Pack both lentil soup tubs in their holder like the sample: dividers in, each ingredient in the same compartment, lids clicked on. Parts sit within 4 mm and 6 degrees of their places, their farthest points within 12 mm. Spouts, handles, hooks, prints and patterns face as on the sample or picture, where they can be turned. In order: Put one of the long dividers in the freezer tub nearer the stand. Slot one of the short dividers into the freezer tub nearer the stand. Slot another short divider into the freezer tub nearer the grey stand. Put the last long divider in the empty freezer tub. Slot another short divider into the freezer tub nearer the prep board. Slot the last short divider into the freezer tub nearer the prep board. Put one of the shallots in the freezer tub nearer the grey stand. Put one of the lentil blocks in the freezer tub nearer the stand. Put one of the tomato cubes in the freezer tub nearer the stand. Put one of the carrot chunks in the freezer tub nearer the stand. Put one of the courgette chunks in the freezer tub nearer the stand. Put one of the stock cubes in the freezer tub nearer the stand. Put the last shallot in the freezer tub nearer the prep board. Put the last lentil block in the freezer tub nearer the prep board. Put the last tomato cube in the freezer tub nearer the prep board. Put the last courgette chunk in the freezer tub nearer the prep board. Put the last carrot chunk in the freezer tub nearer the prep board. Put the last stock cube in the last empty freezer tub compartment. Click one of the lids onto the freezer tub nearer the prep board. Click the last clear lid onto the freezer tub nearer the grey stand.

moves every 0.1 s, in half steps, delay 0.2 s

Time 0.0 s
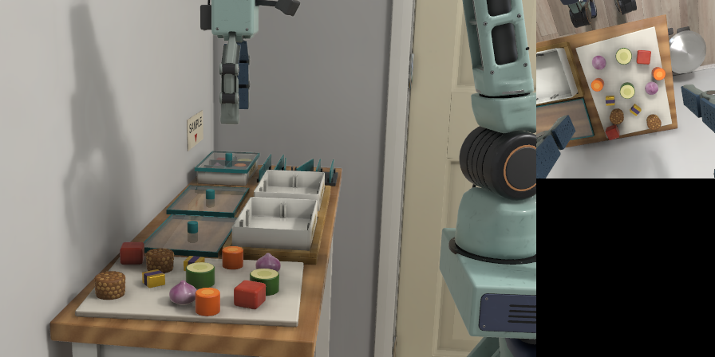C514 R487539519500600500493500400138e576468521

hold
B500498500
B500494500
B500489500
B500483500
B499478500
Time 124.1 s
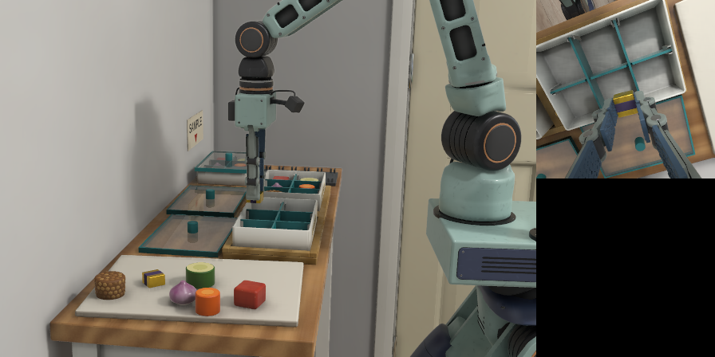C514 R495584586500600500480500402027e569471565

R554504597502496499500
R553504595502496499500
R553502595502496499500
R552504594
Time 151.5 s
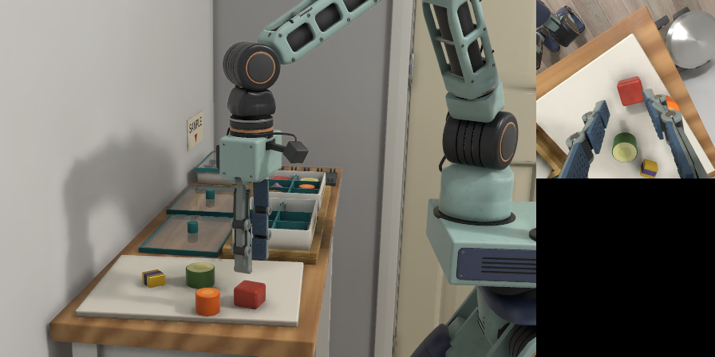C514 R494589504500600501461501408050e565480538

hold
hold
R498516501
R497534502500498500500
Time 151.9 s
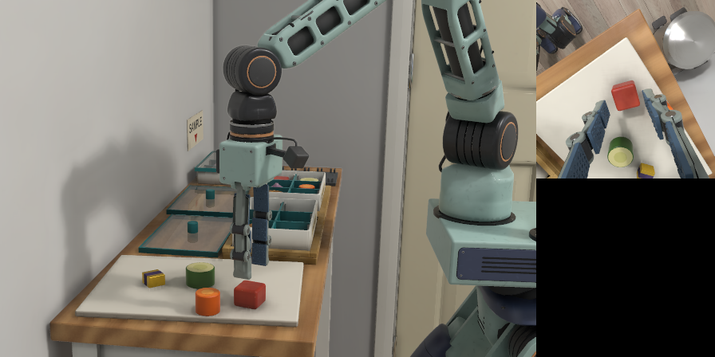C514 R494590502500600500460500408050e564480537

R498540501
R498534501
R498518501
hold
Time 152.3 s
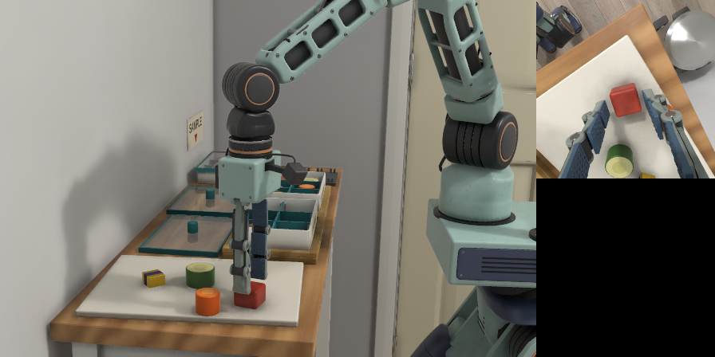C514 R494597503500600500461500408050e562482535

hold
R500500500500500500484
R500500500
hold
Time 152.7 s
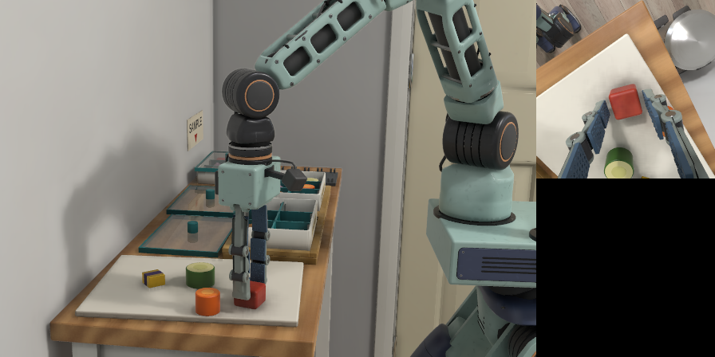C514 R493598503500600500461500408049e561483535

hold
hold
hold
R500470500500500500495
R500440503
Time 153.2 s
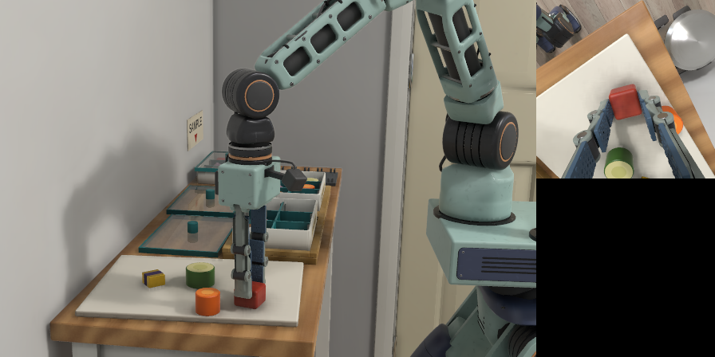C514 R493598503500600500461500408038e561483535

R502418516500498500500
R502416536
R504442568500496500500
R503476593502492499500
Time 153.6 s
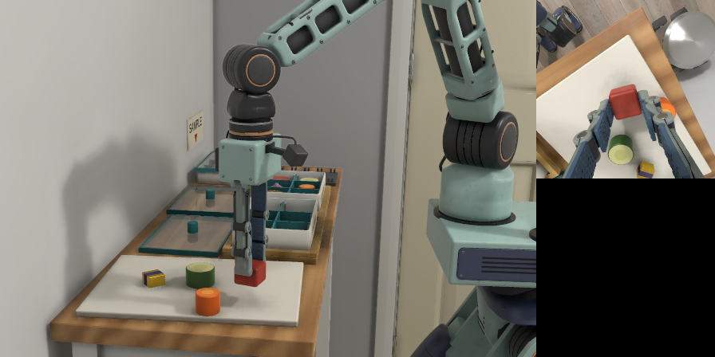C514 R494587504500600500462500408038e565479539

R505494605502492499500
R504500608502492499500
R505504605500492500500
R505504605500492500500
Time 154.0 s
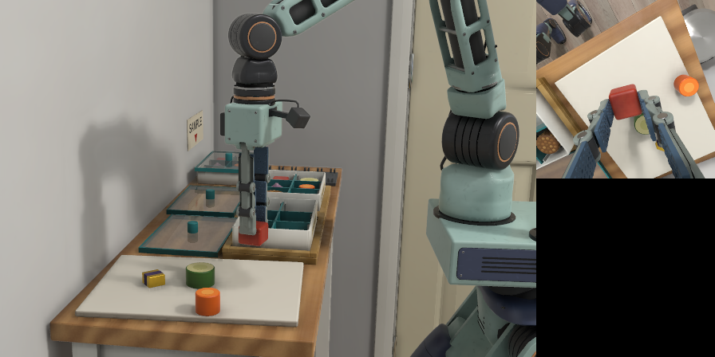C514 R495579526500600500467500406038e571473552

R506502606502492499500
R505502605502492499500
R503504606502492499500e506494521
R504504608500492500500e505496519
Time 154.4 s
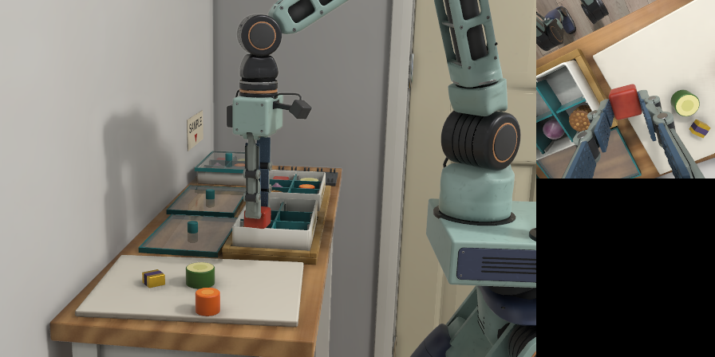C514 R496580546500600500472500404038e573471559

R505502605501492502500
R506502606503492500500
R505502605502492499500
R502504604500492500500
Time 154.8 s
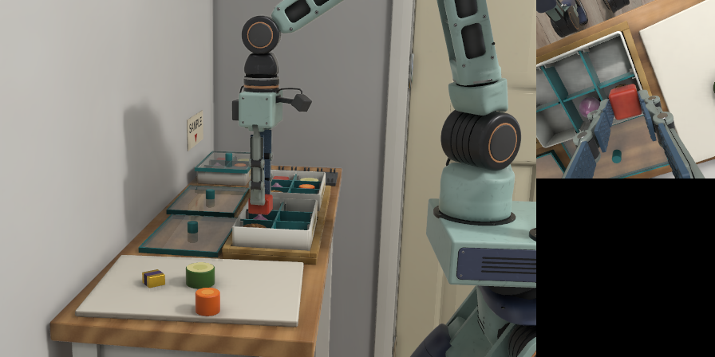C514 R497581573500600500479500402038e574470565

R502504602501492502500
R503506596503492500500
R504510570
R502512542
